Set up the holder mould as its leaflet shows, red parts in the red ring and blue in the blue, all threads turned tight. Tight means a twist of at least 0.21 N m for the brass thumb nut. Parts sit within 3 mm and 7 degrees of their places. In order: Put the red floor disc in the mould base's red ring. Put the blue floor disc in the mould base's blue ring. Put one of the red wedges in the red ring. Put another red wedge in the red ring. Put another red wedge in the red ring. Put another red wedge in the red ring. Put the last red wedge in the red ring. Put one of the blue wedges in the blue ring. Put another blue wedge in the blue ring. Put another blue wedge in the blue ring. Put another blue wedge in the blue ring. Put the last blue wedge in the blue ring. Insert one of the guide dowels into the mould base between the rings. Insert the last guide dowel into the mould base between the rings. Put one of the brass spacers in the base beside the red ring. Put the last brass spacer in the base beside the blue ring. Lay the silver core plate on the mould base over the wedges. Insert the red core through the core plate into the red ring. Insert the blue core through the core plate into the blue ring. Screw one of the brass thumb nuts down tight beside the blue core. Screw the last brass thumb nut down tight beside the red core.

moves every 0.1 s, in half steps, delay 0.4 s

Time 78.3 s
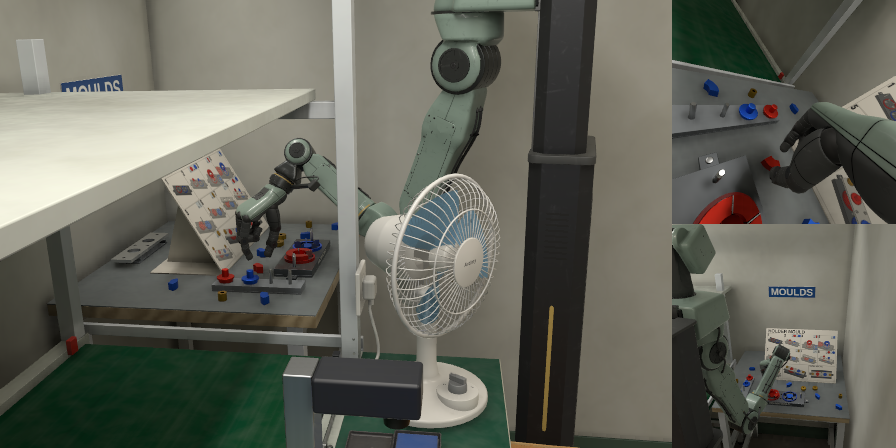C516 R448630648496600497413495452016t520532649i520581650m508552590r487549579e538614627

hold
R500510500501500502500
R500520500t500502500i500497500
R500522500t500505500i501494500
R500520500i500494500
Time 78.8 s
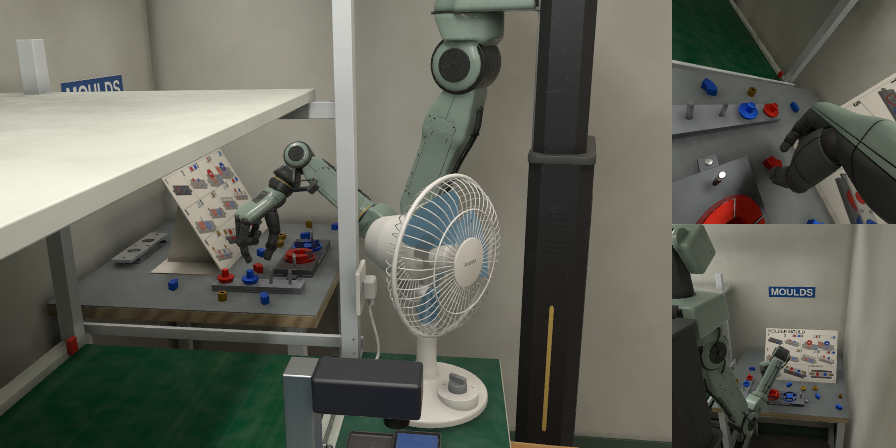C516 R448631648496600498412495453016t520532649i520581650m508552590r487549579e538614626

R500514500t499504500i500494500
Rt499504500i500494500
Rt500504500i501494500
Rt500504500i501493500
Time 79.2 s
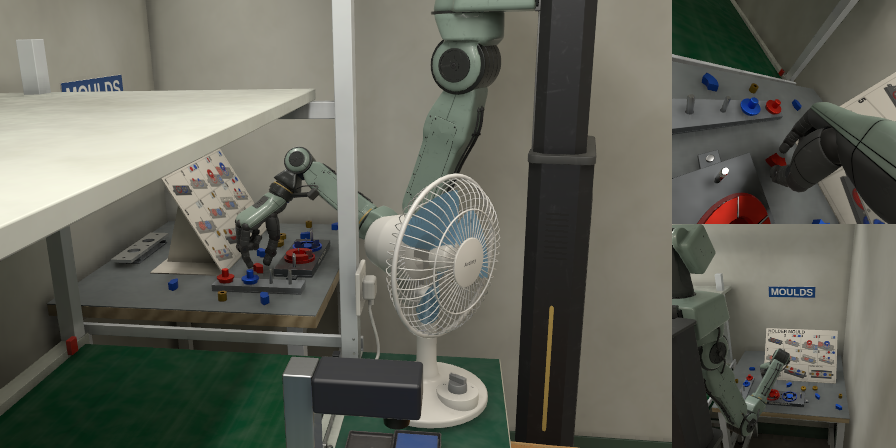C516 R448635648495600498412495453010t520536649i521576650m508552590r487549579e540615625

Rt501502499i501496499
Rt501506498i501493497m500500498r500500498
Rt501510497i501490496m500499496r500500496
Rt501511497
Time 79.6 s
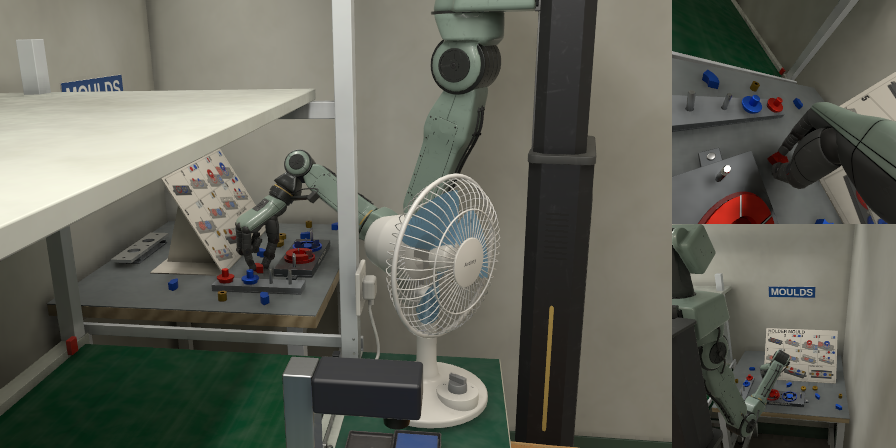C516 R448636648495600498412494453004t519538649i521571651m508552590r487549579e540615625

R502496499t501511497m500500496r500500497
R503486501500502500500m500500496r500500497
R504472501500504500500m500500496r500500497
R514456504500510500500m500500496r500500497
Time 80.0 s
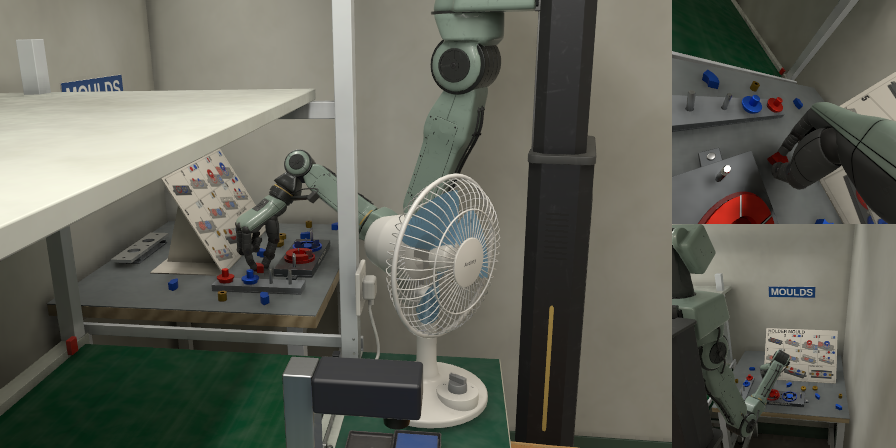C516 R447636648495600498412494453003t519539649i521569650m508552586r487549576e540615625

R527446506500518500500m500500496r500501497
R542446507500528500500
R556450511500536500500i502490497m500500496r500501497
R565462512499542498500
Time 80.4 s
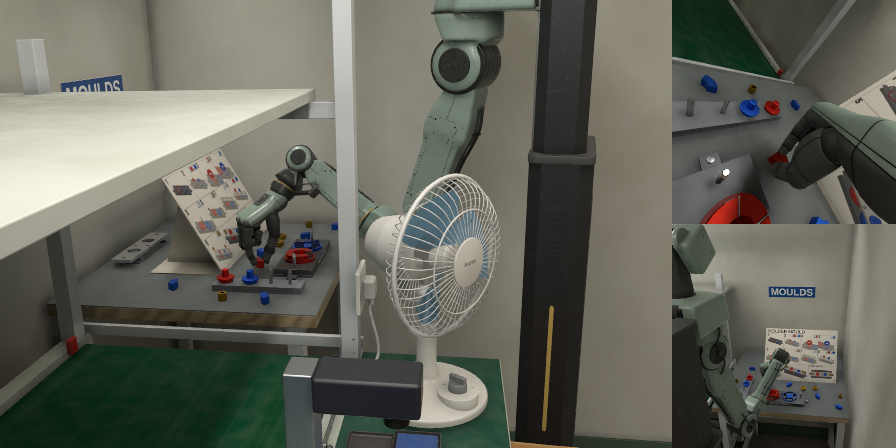C516 R449630648495600498410494456003t519539648i521570650m508552582r487549573e540615625

R568474514499546498500m500501498r500501497
R569488513499548498500
R568504514499546498500m500502499r499501499
R559520512501540497500
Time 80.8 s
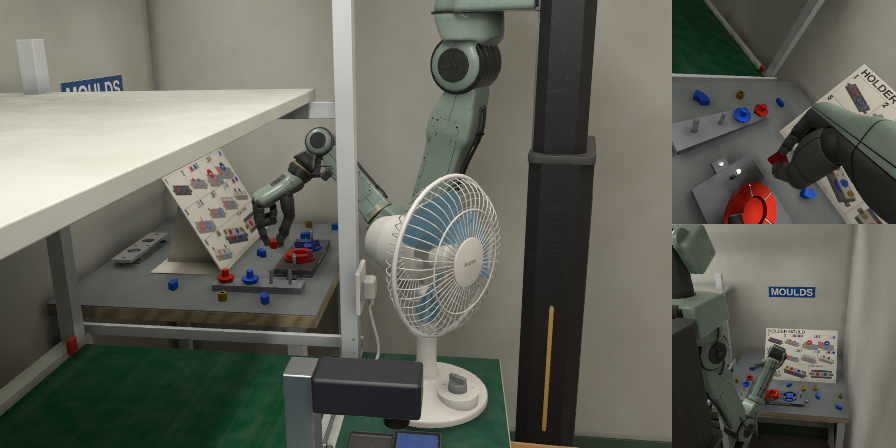C516 R461619650494600499402494481003t519539648i522570650m508552577r487550569e547617622

R547530510501530497500
R529532505501520497500
R513528502501510497500
R504518501
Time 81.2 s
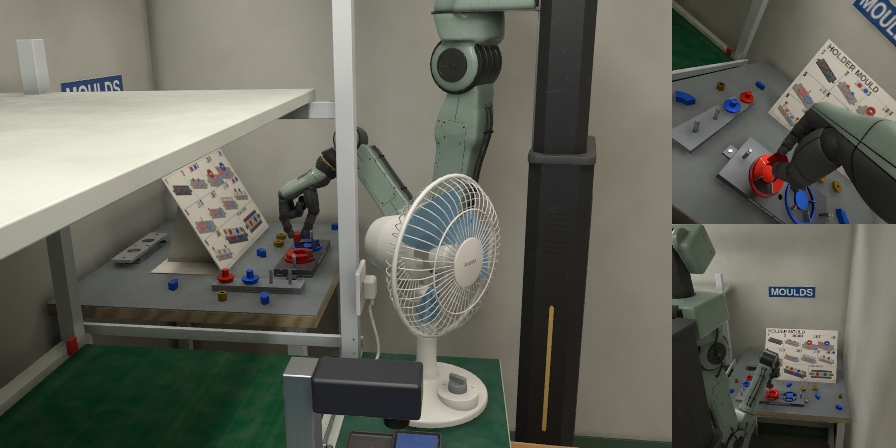C516 R475619653494600501401494515004t519539648i522570650m508554576r486551567e560620613

hold
hold
hold
hold
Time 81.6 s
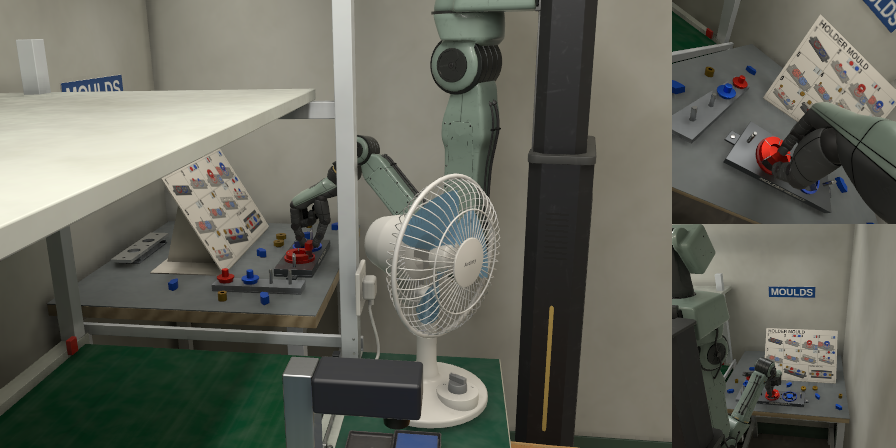C516 R479625654496600502403495525004t519539648i522570650m508554576r486551567e567620608

R498502501501506502500
R498504501503508501500
R500506500502506499500
R500508500
R500512500t503510497
R500514500
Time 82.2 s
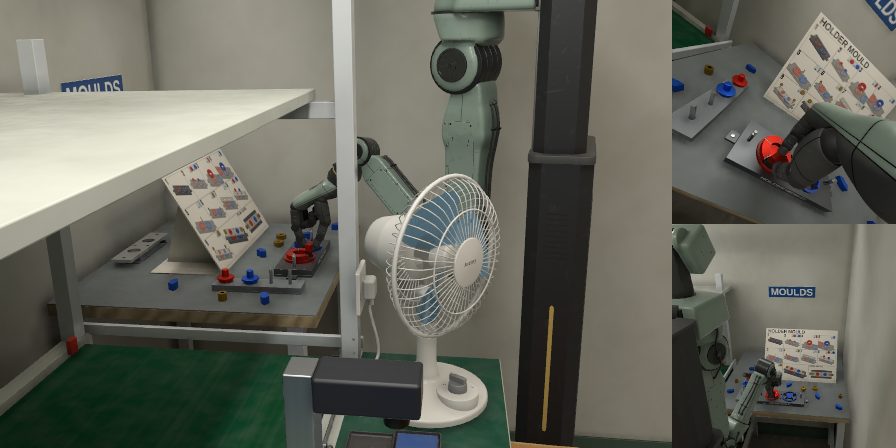C516 R479625654495600502404495527004t519539648i522570650m508554576r486551567e568620607

R498512501
R497508499
R497508499
R498510501
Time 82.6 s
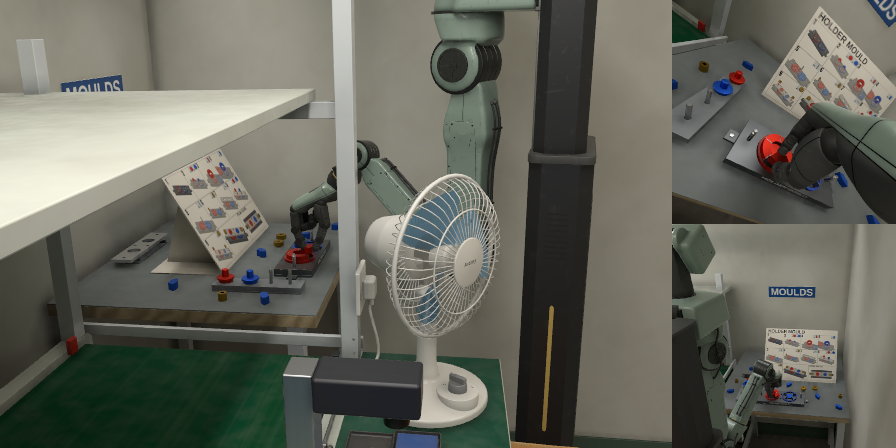C516 R479627654496600503404495529004t520539648i522570650m508554576r486551567e569620606

R500508500
hold
hold
hold
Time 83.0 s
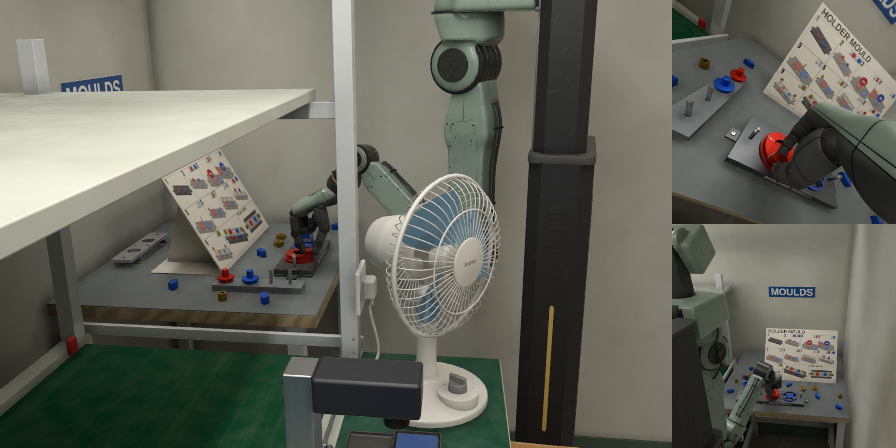C516 R479630654496600503404495529004t520539648i522570650m508554576r486551567e570620605

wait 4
Rt501505499i500495499
R500502500t500501500i500499500
Rt500499500i500501500
hold
Rt500499500i500502500
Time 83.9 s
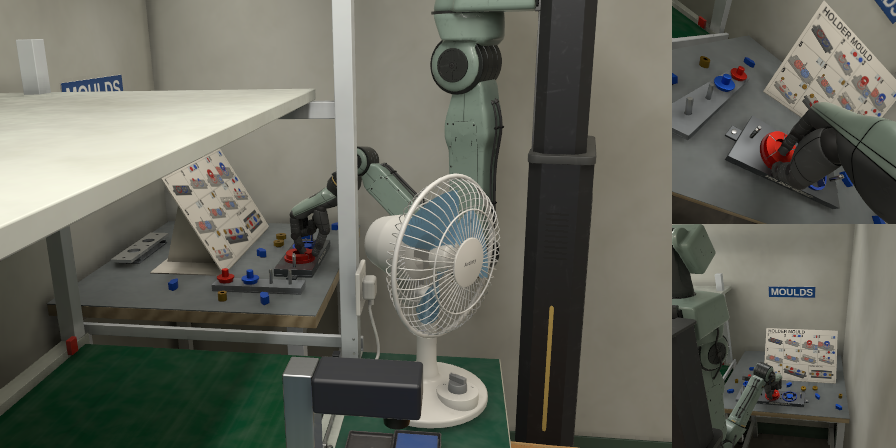C516 R479630654496600503404495529004t520539648i522570650m508554576r486551567e570620605

Ri500502500
R500492500t500496500i499506500
R497484499t500496499i499507500
R492482494500498500500m500500502r500499502
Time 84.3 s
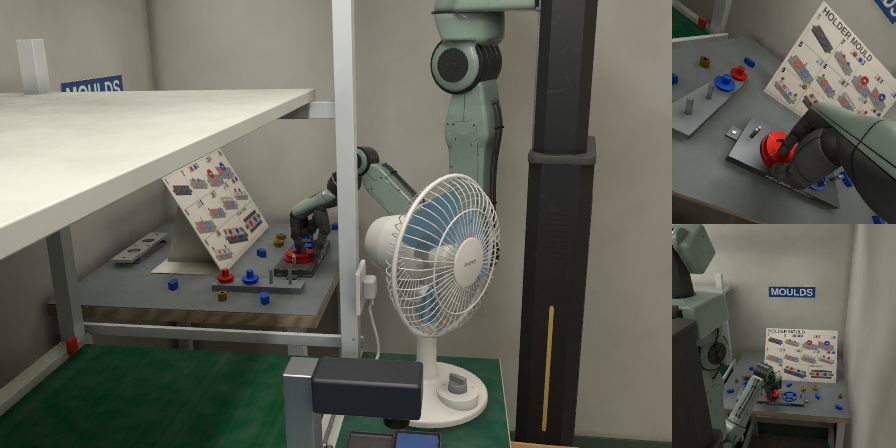C516 R479630654496600503404495529006t520537649i522570650m508555576r486551567e570620605

R487482487500494500500t501500500m500498505r500499506
R477476474502490499500t500497501i499504500m500498509r501497508
R465470459502488499500t500498501m500499505r501498508
R454464442504484499500t500499500m500498505r501499506
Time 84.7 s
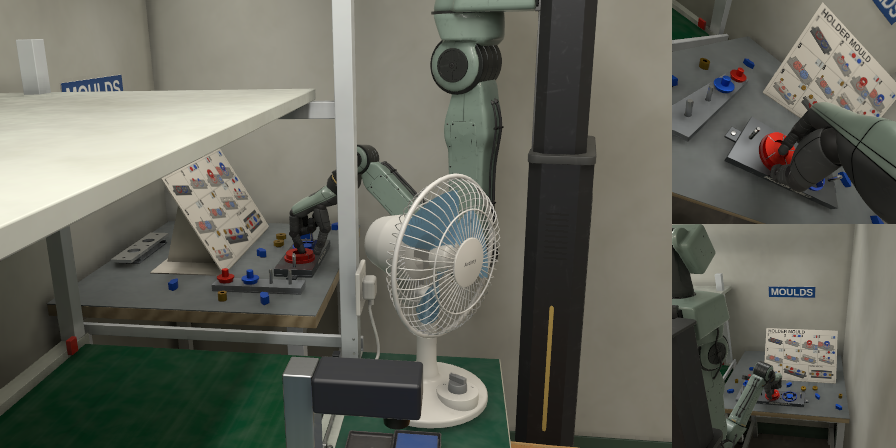C516 R478628654496600503404495529013t519533648i521576650m508555576r486551568e569620606

R449464426506480498500m500499504r500500504
R449472414506478498500m500499504
R453482406508480499500m500500503
R460500404511482501500m500501502
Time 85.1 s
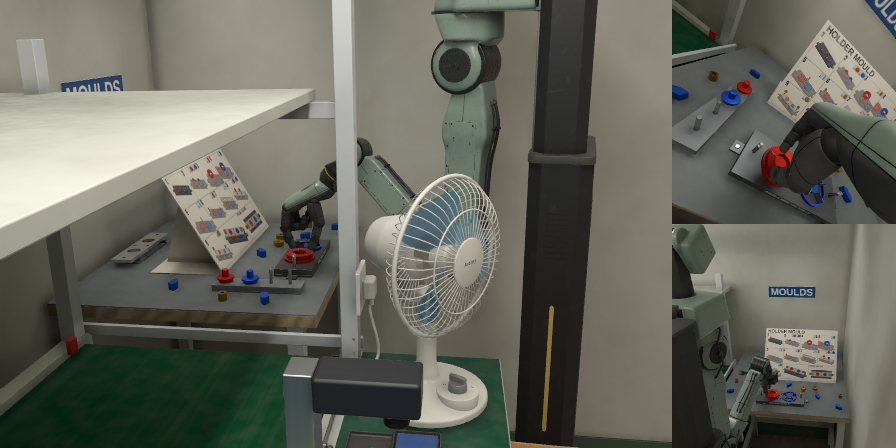C516 R472622647496600504402495521016t519531649i520581650m508552583r487548577e562620610

R470516401509482501500m500501502
R478532402509482501500
R486544406509482503500
R492546418508482504500
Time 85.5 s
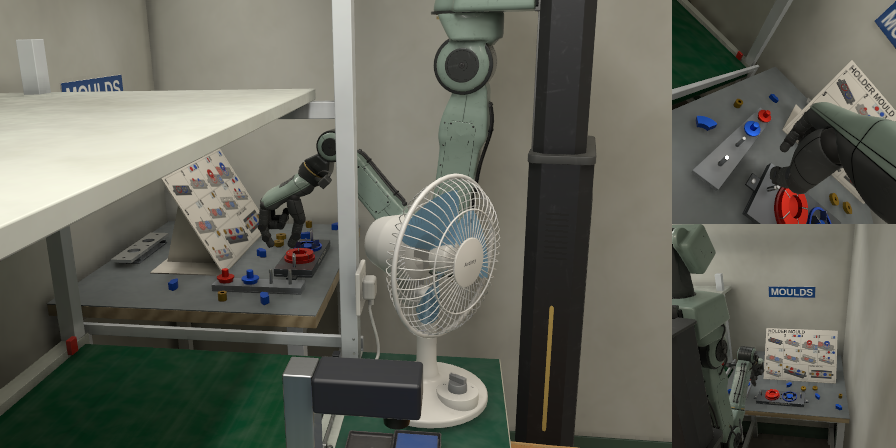C516 R461617628496599511400495505015t520532648i520581650m508551588r487548579e555619610

R495540434503486503500
R497532453501490502500
R499522471501492502500
R500512487
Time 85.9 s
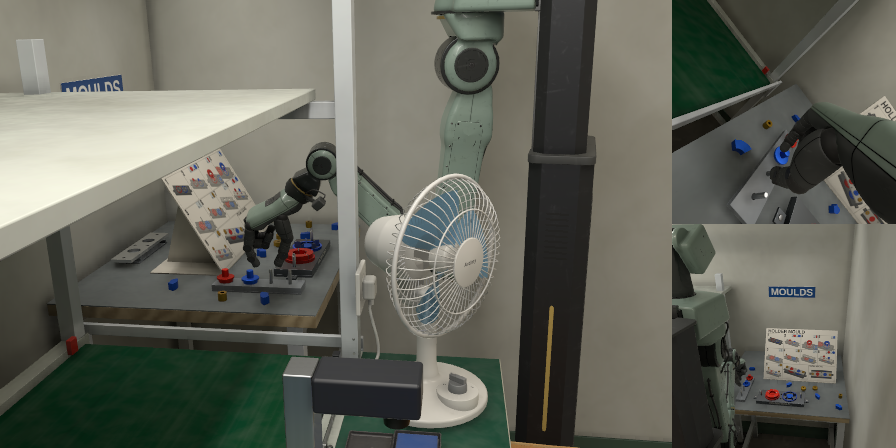C516 R457624607493598518401495491016t520532648i520581650m508552589r487548579e560620608

R501504496
hold
hold
hold
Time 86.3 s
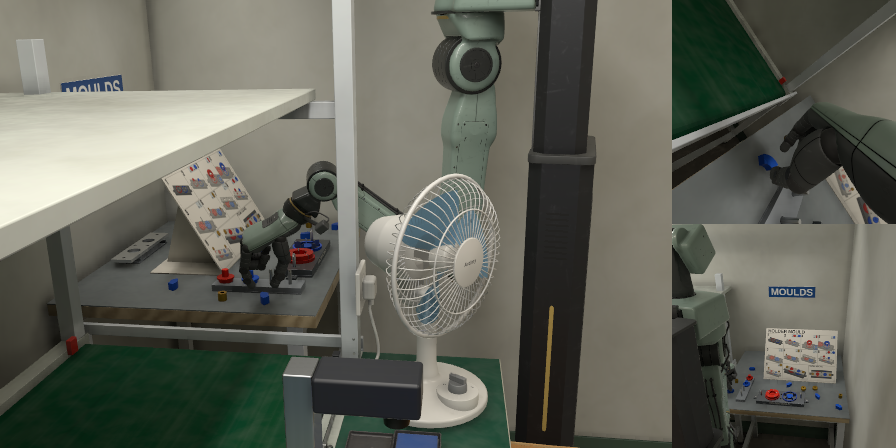C516 R456630598491598520401494484016t520532648i520581650m508552589r487548579e563620608

R500510500
R500520500t500501500i500497500
R500524500t500504500i501494500
R500522500
R502514499t500504500i501494500
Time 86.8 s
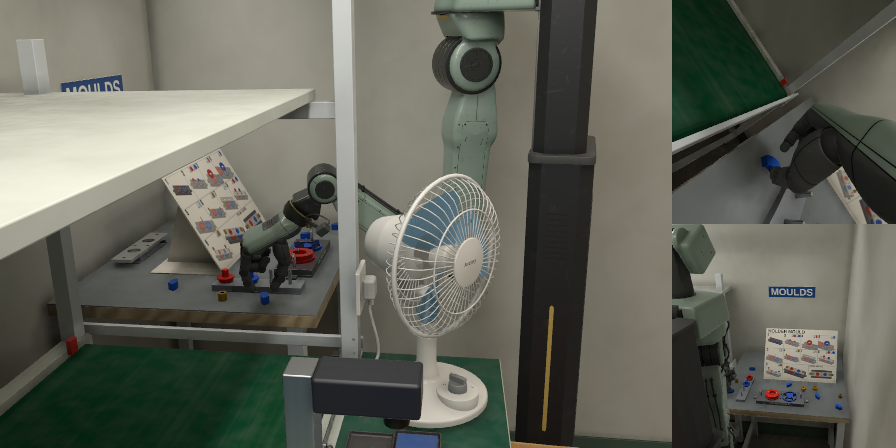C516 R456631597490598519401493484016t520532648i520581650m508552589r487548579e564620608

Rt500503500i500494500
R500500500t500503500i500494500
Rt499503500i500494500
Rt499504500i500499499
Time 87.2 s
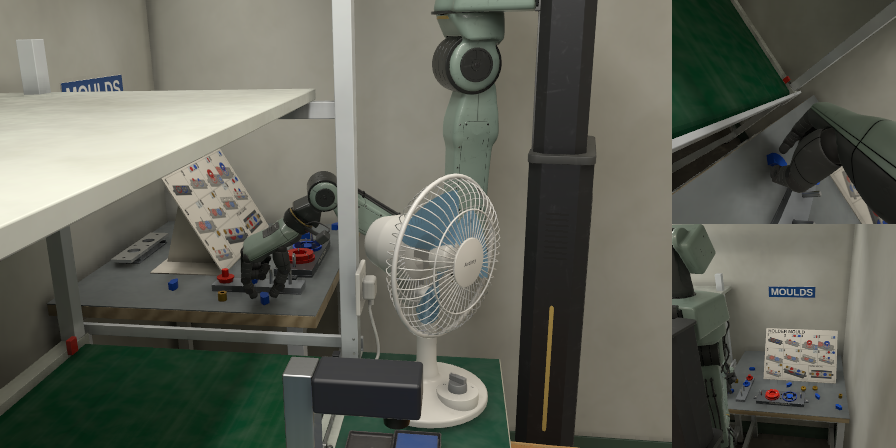C516 R456636597491598519401494484010t520535648i521576650m508552589r487548579e566620608

Rt500502499i501496498
Rt501506498i501492497m500500497r500500498
Rt502509498i502488497m500500496r500500496
R500498500i501490497
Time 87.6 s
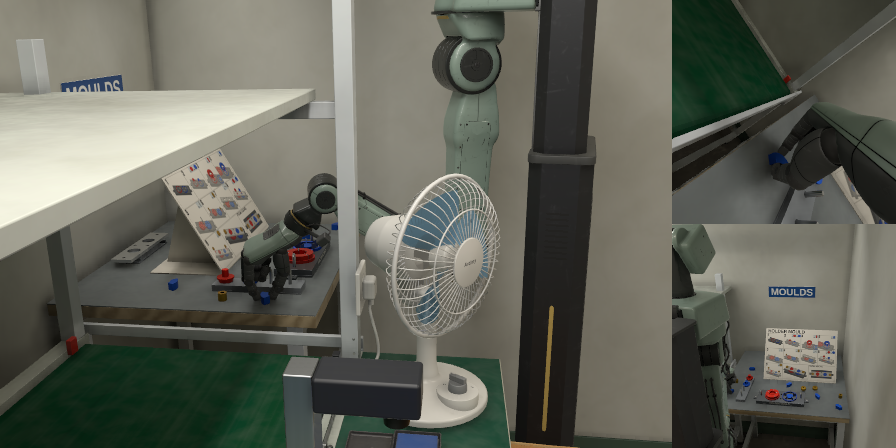C516 R456636597490598519401493484005t520538649i521571651m508552589r487548579e566620608

R501486502t501510497m500500496r500500496
R500468506m500500496r500500497
R500450519500498500500m500500496r500500497
R500438534500494500500m500500496r500501497
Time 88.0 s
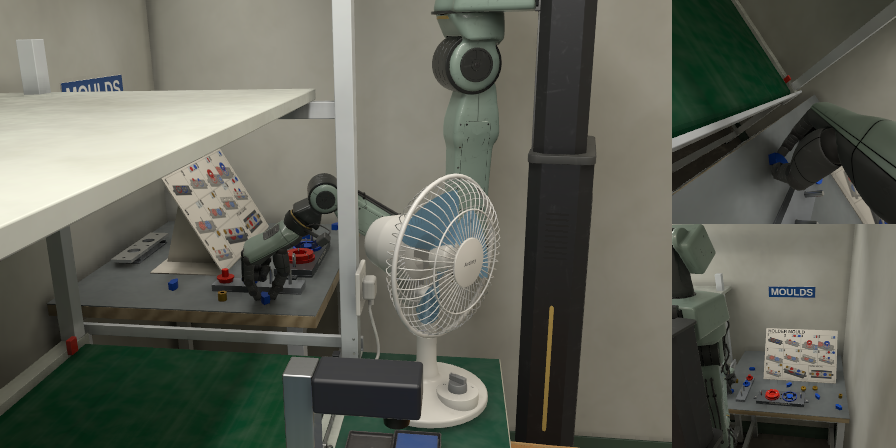C516 R456636597491598519401494484003t520538649i522569650m508552586r487548577e566620608

R504434558500490500500
R507438580499488498500t501509498m500500496r500501497
R511452591499488498500
R514466594502488499500m500501497r500501497
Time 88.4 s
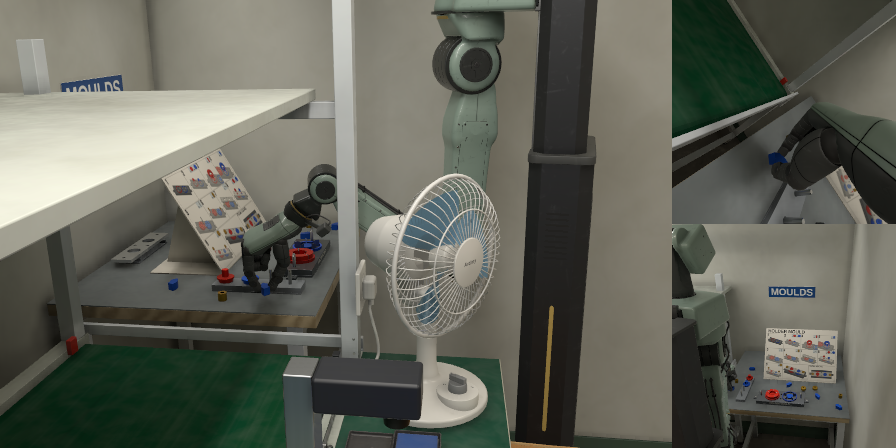C516 R456628600490598519402493483003t520538648i522569650m508552582r487548573e561620608

R520482594502488499500
R522494594500492500500
R525504597499494498500m500501499r500501499
R526514599501492497500
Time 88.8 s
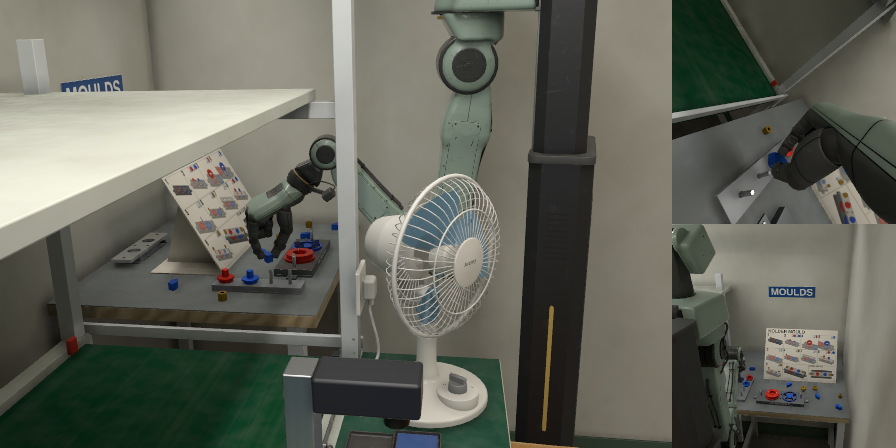C516 R458616618488598518404493474003t520538648i522569650m508552577r487550569e554619611

R525520603502492499500
R524526606502494499500
R522530606502492499500
R519530597502492499500
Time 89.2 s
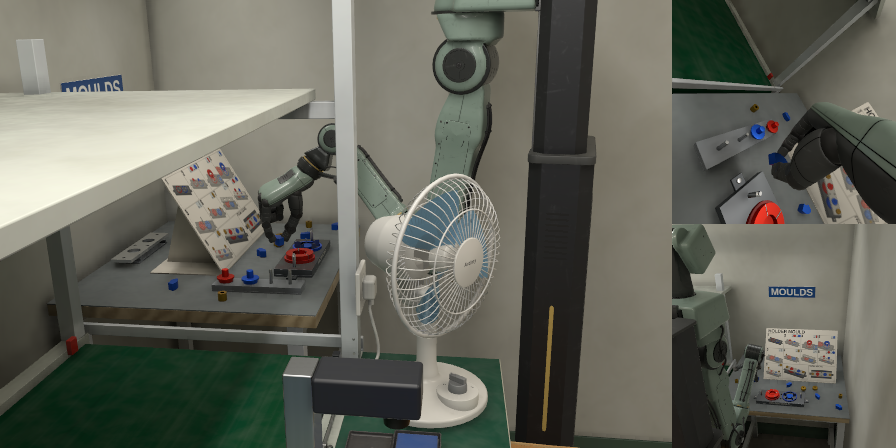C516 R463615639487598516406493467004t520538648i522569650m508554576r487551567e553619616

R516526581501494497500
R510520556501496497500
R505514534
R503508516
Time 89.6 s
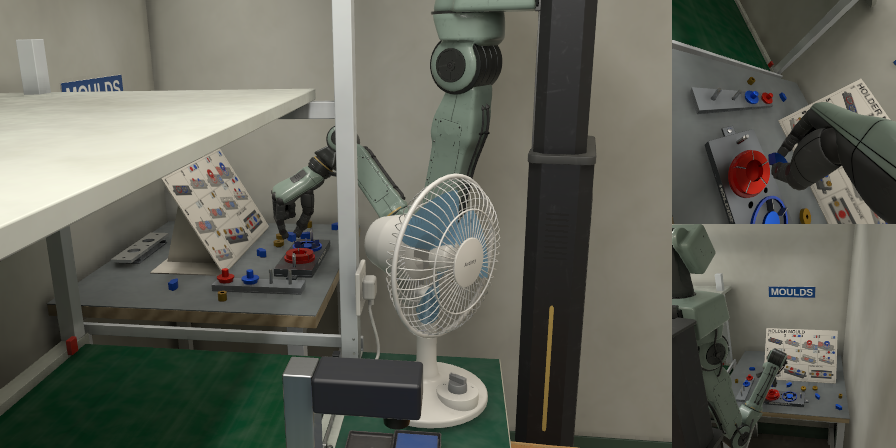C516 R468621662486598516408493461004t520538648i522569650m508554576r487551567e551618623

hold
hold
hold
hold
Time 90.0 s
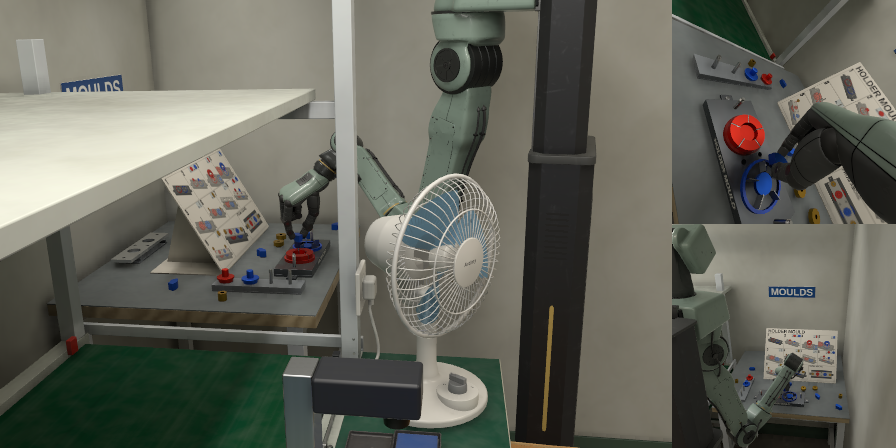C516 R470625674486598515409494458004t520538648i522569650m508554576r487551567e550617627

R498502501504498499500
R496504499506496498500
R497506499
R500508500
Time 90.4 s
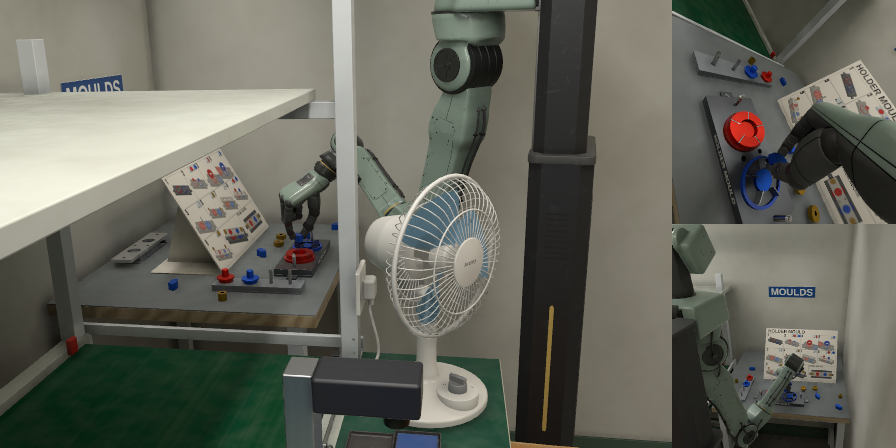C516 R471625674486598516409494458004t520538648i522569650m508554576r487551567e550617627

R500510500
R500512500
R502512499
R503510501
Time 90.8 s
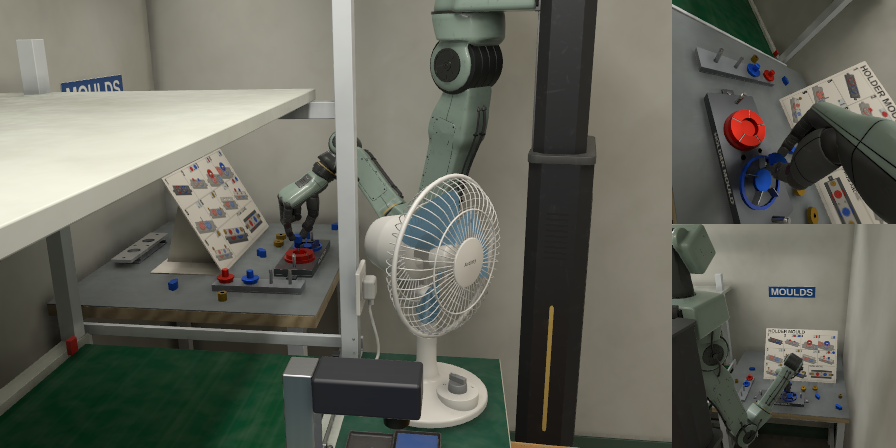C516 R470626674487597518410496457004t520538648i522569650m508554576r487551567e550617626

R503508501
R502510499
R500508500
hold
